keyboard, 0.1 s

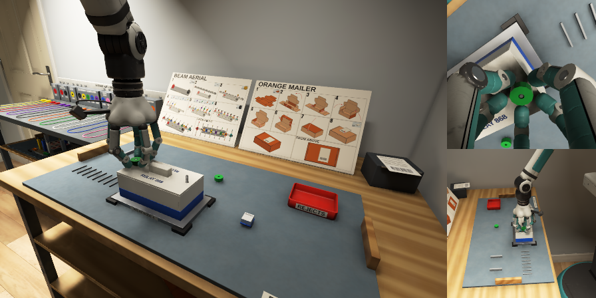R -198 231 472, 0 100 0, 40 0 92, 33, tips 0 -24 147, 24 -8 147, 14 20 147, -14 20 147, -23 -8 147. Base. Camera 338, 2 38 92, 100 -5 0

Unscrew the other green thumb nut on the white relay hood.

> e11
